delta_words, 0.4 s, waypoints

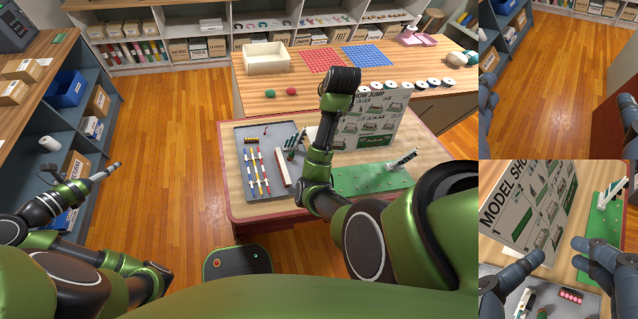R 388 497 531, 64 76 15, 46 -21 -86, 28, tips 0 -23 145, 12 22 146, -12 22 147. L -455 496 251, -27 58 77, 94 0 33, 126, tips 0 75 145, 12 -74 147, -12 -74 147. Base. Camera 804, 0 86 51, 100 0 0

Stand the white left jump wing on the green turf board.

R left 129 up 1 away 11 tipaway 7 cw 30 tipleft 1 close 1t500499500i500500500m500500500 L left 1 B500500500
